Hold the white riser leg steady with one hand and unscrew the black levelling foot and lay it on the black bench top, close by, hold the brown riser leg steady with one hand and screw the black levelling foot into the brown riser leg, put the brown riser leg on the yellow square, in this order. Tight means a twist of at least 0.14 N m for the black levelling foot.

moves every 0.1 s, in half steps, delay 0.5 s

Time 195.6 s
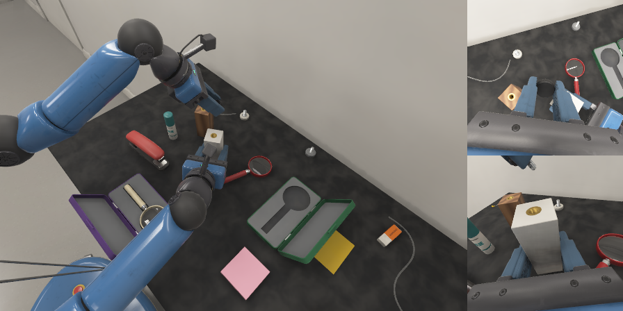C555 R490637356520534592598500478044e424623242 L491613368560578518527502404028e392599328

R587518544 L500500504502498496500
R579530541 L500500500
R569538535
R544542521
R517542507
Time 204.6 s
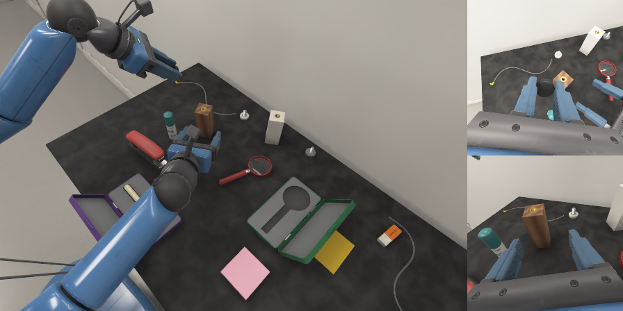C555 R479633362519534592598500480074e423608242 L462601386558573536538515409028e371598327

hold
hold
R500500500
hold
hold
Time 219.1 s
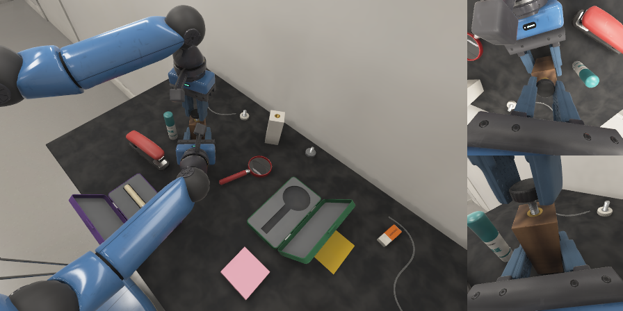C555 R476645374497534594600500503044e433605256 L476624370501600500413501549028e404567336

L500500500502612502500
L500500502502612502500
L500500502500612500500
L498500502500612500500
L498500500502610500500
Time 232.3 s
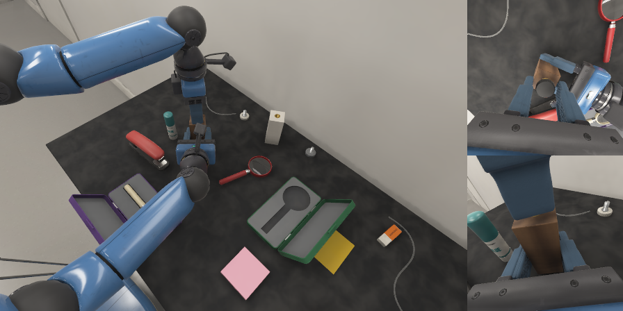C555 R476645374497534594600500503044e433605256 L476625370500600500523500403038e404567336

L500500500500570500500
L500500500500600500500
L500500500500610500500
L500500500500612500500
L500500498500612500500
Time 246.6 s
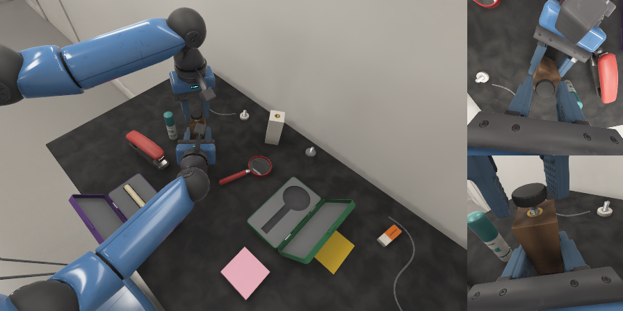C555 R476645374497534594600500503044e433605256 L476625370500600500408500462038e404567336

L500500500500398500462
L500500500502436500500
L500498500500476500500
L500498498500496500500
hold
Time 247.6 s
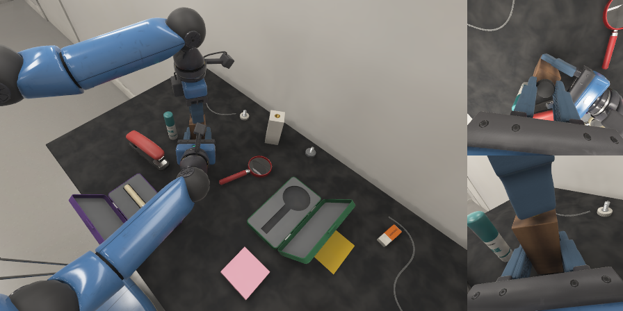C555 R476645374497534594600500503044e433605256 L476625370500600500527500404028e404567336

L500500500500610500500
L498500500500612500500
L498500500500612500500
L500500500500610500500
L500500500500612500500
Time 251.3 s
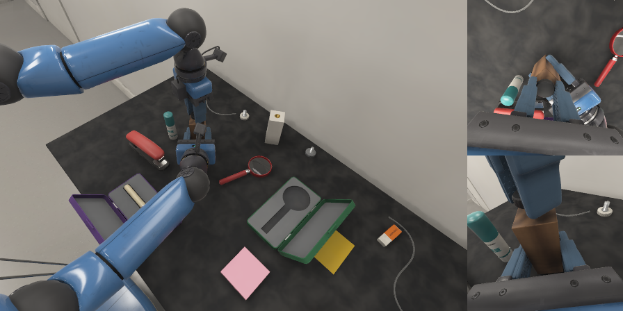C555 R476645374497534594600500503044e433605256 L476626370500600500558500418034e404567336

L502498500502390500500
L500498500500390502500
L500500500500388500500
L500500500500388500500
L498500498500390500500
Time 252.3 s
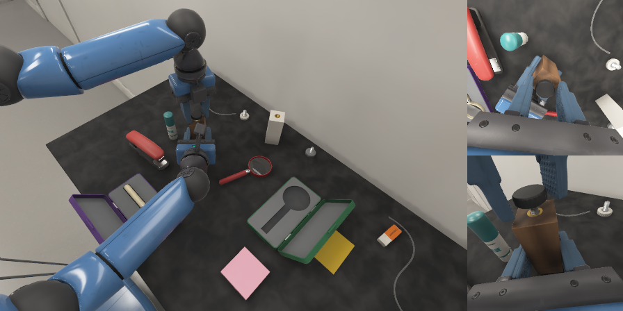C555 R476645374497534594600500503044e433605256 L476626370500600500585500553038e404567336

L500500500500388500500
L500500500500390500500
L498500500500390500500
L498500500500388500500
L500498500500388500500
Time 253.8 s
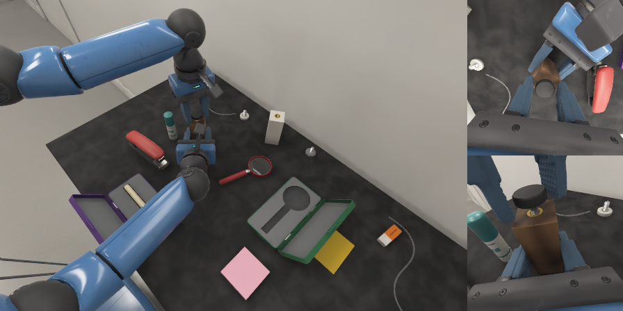C555 R476645374497534594600500503044e433605256 L476626370500600499418500443038e404567336

L500500500500458500500
L500500500
hold
hold
hold
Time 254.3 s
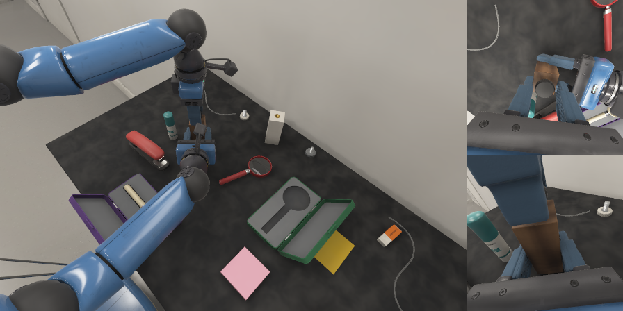C555 R476645374497534594600500503044e433605256 L476626370500600500509500400038e404567336

hold
hold
hold
hold
L500500500500526500500
L500500500500570500500
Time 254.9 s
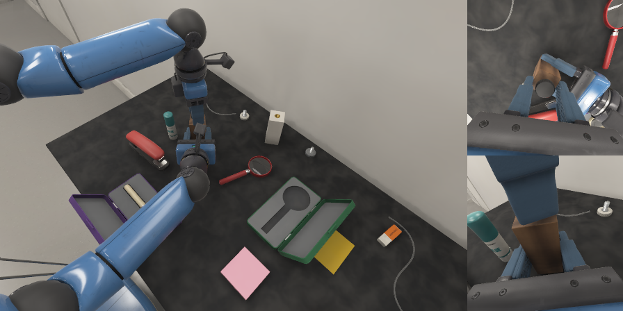C555 R476645374497534594600500503044e433605256 L476626370500600500527500404038e404567336

L500500500500600500500
L500500500500610500500
L498500500500612500500
L498500500500612500500
L498500500500610500500
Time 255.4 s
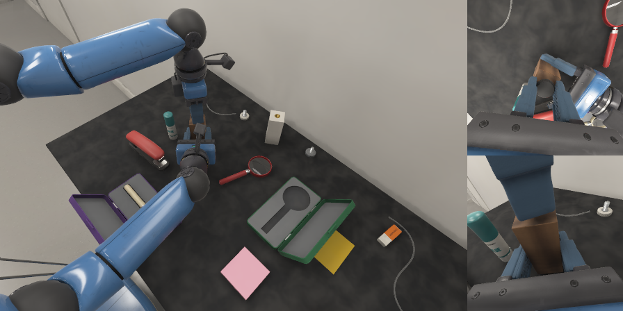C555 R476645374497534594600500503044e433605256 L476626370500600500519500402028e404567336

L500500500500610500500
L500500500500612500500
L500500500500612500500
L500500500500612500500
L500500500500610500500
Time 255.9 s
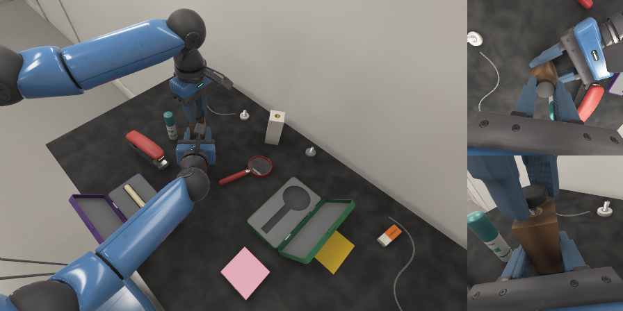C555 R476645374497534594600500503044e433605256 L476626370500600500427500432028e404567336

L498500500500610500500
L498500500500612500500
L500500500500612502500
L500500500500612502500
L498500500500612500500
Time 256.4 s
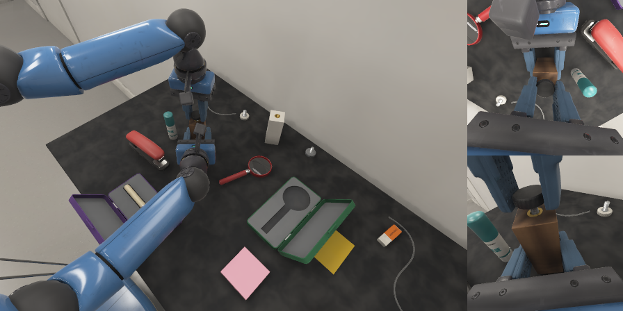C555 R476645374497534594600500503044e433605256 L476626370500600500405500531028e404567336

L498500500500610500500
L498500500500610500500
L500500500502612500500
L500500500502612500500
L500500500500612500500
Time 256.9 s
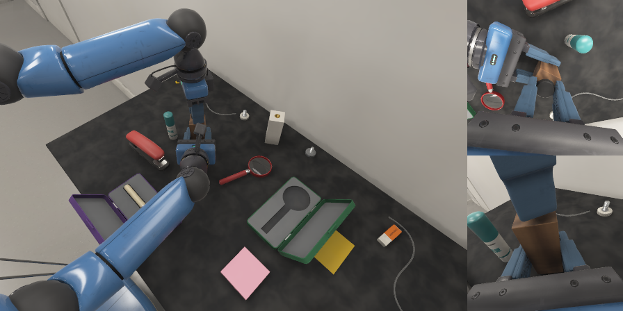C555 R476645374497534594600501503044e433605256 L476626370500600499480501598028e404567336

L500500500500610500500
L500500500500610500500
L500500500500612500500
L500500500500612500500
L498500500500612500500
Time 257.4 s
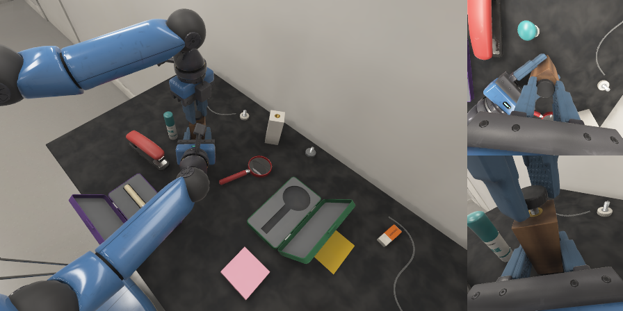C555 R476645374497534594600500503044e433605256 L476626370500600500576500565028e404567336

L498500500500612498500
L500500500500586500500
L500500500500540500500
L500500500500510500500
hold
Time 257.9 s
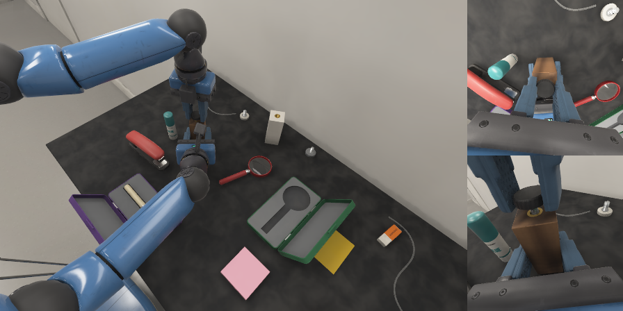C555 R476645374497534594600500503044e433605256 L476626370499600499594500466028e405566336

hold
L500500500500500500515
L500500500500500500510
hold
hold
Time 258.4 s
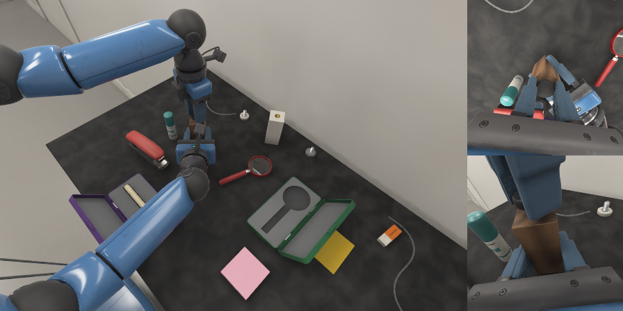C555 R476645374497534594600500503044e433605256 L476626370500600500558500418028e404567336

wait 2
L500498500500474500500
L500498500500430500500
L498500500502400500500
L498500498502390500500
L500500498500388500500
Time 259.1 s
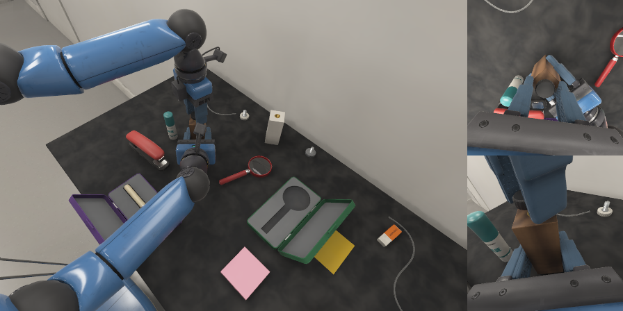C555 R476645374497534594600500503044e433605256 L476626370499600500558500418038e404567336

L502498500500388500500
L500498500500388500500
L500500500500390500500
L500500500500390500500
L500498500500388500500
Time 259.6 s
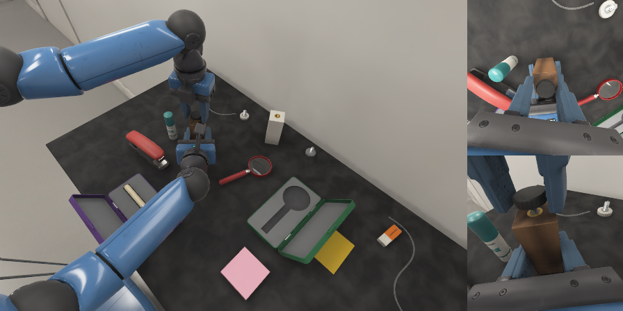C555 R476645374497534594600500503044e433605256 L476626370500600500598500482038e404567336

L498498500500388500500
L498500500500390500500
L500500500500390500500
L500500500500388500500
L500498500500388500500
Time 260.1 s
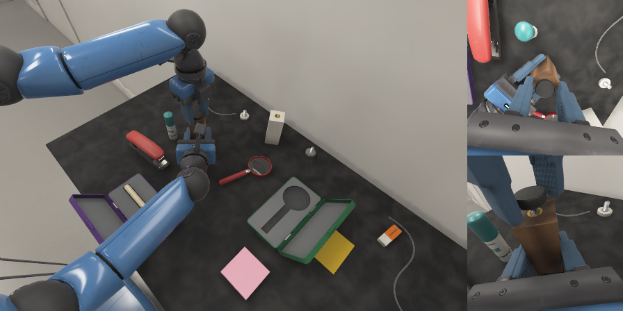C555 R476645374497534594600500503044e433605256 L476626370500600500564500577038e404567336

L500498500500390500500
L500500500500390500500
L500500498500388500500
L500498498500388500500
L500500500500388500500
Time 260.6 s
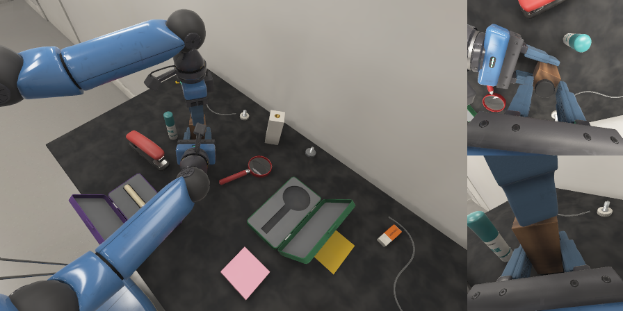C555 R476645374497534594600500503044e433605256 L476626370500600500464500593038e404567336

L500500500500390500500
L500500500500390500500
L500498500500388500500
L500498500500388500500
L498500500500388500500
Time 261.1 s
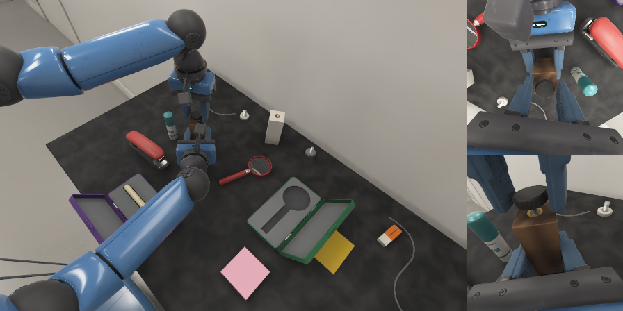C555 R476645374497534594600500503044e433605256 L476626370500600500401500514038e404567336

L498500500500390500500
L500500500500390500500
L500500500500388500500
L500500500500414500462
L500500500500460500500
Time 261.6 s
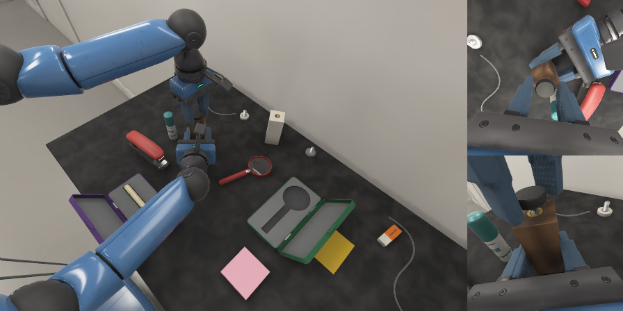C555 R476645374497534594600500503044e433605256 L476626370500600500440500420038e404567336

hold
hold
hold
hold
L500498500500526500500
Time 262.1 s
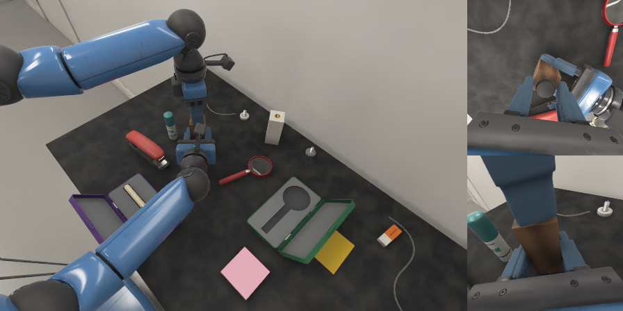C555 R476645374497534594600500503044e433605256 L476626370500600499526499403038e404567336

L500498500500570500500
L500498500500600500500
L498498500500610500500
L498498500500612500500
L498498500500610500500
L500498500500610500500
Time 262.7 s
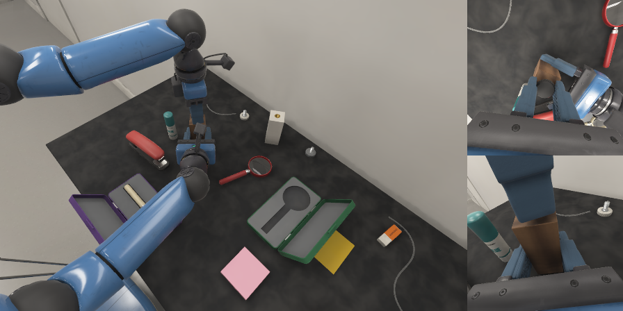C555 R476645374497534594600500503044e433605256 L476626370500600499519499402028e404567336

L500498500500612500500
L500498500500612500500
L500498500500612500500
L498498500500612500500
L498498500500612500500
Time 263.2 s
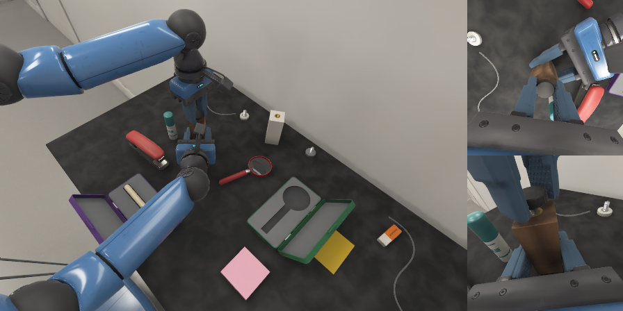C555 R476645374497534594600500503044e433605256 L476626370500600499427499431028e404567336

L498498500500610500500
L500498500500610500500
L500498498500612500500
L500498498502612500500
L500498500500612500500
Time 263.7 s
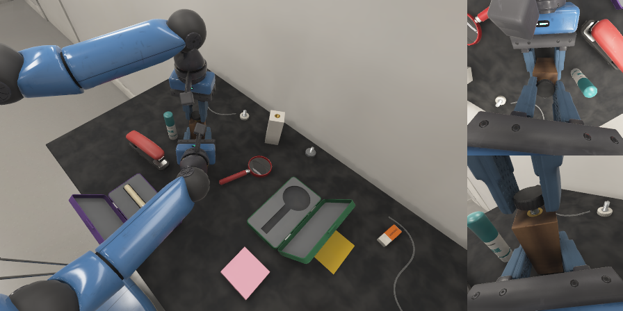C555 R476645374497534594600500503044e433605256 L476626370500600499405500531028e404567336

L498498500500610500500
L498498500500610500500
L498498500500612500500
L500498500500612500500
L500498500500610500500
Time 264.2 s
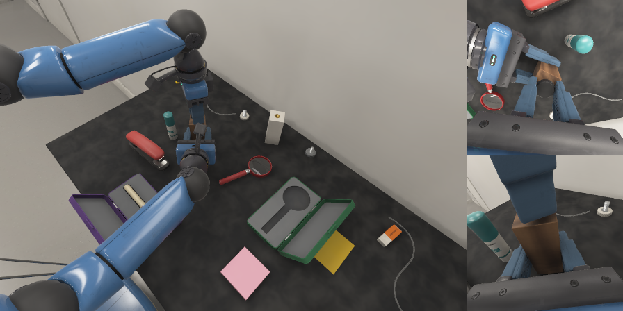C555 R476645374497534594600500503044e433605256 L476626370500600500480500598028e404567336

L500498500500612500500
L500498500500612500500
L500498500500612500500
L498498500500610500500
L498498500500612500500
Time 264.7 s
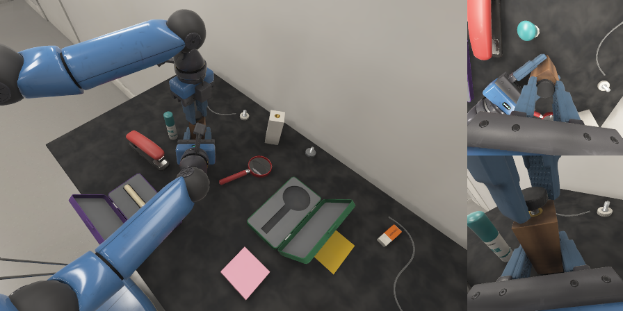C555 R476645374497534594600500503044e433605256 L476626370500600499576501565028e404567336

L498498500500612500500
L498498500500586500500
L500498500500542500500
hold
hold
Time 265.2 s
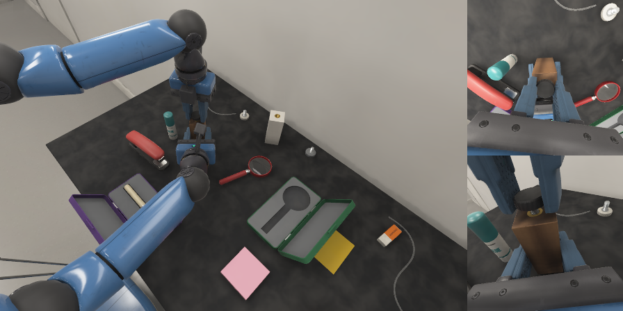C555 R476645374497534594600500503044e433605256 L476626370500600499594500466028e404567336

hold
hold
hold
hold
L498496498
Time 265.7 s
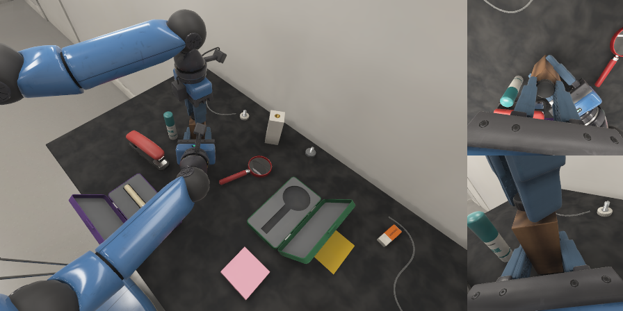C555 R476645374497534594600500503044e433605256 L476626370500600499558500418028e404567336

hold
hold
L500496500
L500496500500500500515
L500496500500500500510
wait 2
L498502500500474500500
L500502500500430500500
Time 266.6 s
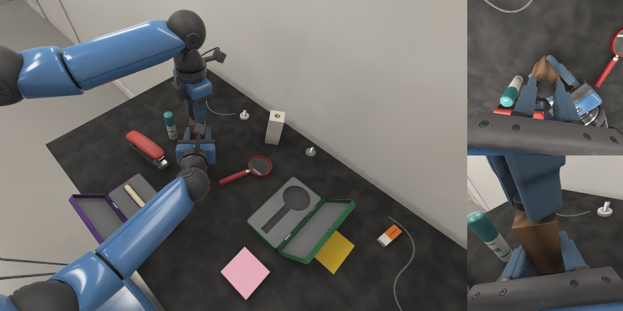C555 R476645374497534594600500503044e433605256 L476626370500600499558500418028e404567336

L500500500500400502500
L500498500500390502500
L500500498502388500500
L498500498502388500500
L498500500500390500500
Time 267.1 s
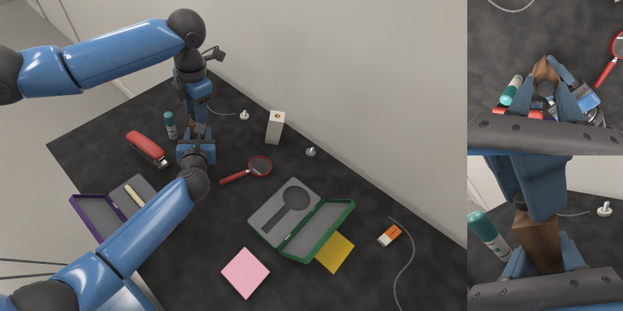C555 R476645374497534594600500503044e433605256 L476626370500600500564500423038e404567336

L500498502500390500500
L500498500500388500500
L500500498500388500500
L500500498500388500500
L500500500500390500500
